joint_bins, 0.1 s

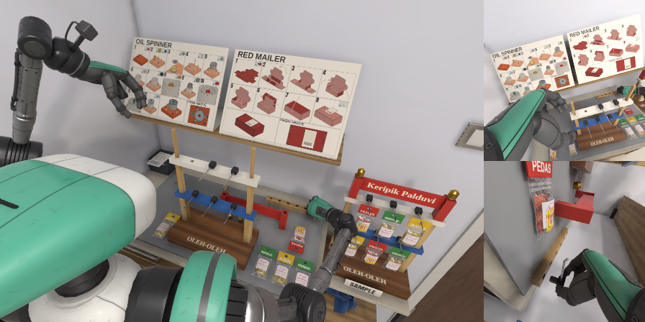R joints 29 38 15 59 87 -61 -142, 618 -515 76, 85 -21 -48, 24 97 0, 5, tips 15 32 124, 16 59 126, 7 45 63, -10 42 56, -22 41 51. L joints 109 28 -36 96 84 -113 67, 395 65 570, -5 -40 -91, -99 12 -1, 43, tips 15 -18 125, 24 -76 126, 7 -76 126, -10 -40 66, -21 -39 59. Torso joints 290. Base. Camera -159 -274 841, 80 8 -59, 12 -99 3

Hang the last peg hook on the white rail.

112 131 136 152 129 127 143 0 128 128 128 128 128 128 128 128 128 128 128 128 128 128 128 128 128 128 128 128 128 128 115 128 128 128 128 128 128 128 128 128 128 128 128 128 128 128 128 128 128 128
